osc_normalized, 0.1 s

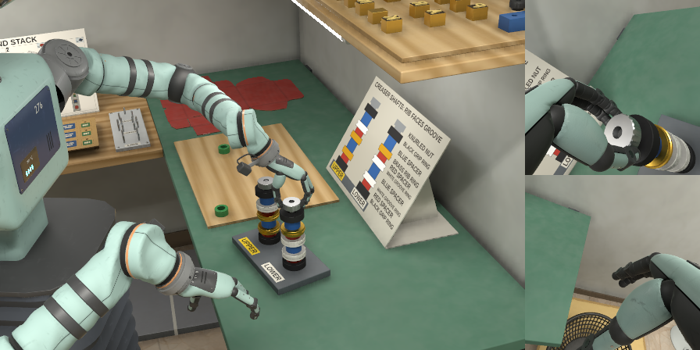R 440 -221 1057, 0 35 -94, 100 0 0, 81, tips 13 -10 103, 18 89 104, 3 90 105. L 514 212 986, -1 1 -100, -99 -12 1, 34, tips 14 -14 104, 19 -60 105, 5 -60 105. Base. Camera 643 -1045 1765, -13 86 -49, 99 12 -6

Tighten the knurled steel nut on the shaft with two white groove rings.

[0.001, 0.003, 0.000, 0.000, 0.000, 0.000, -1.00, 0.000, 0.000, 0.000, 0.000, 0.000, 0.000, 0.000, 0.000, 0.000, 0.000, 0.000, 0.000, 0.000, 0.001, -0.299, 0.54, -0.004, -0.007, -0.001, 0.000, 0.007, 0.000, 0.000, 0.007, -0.001, 0.000, 0.000, 0.000]
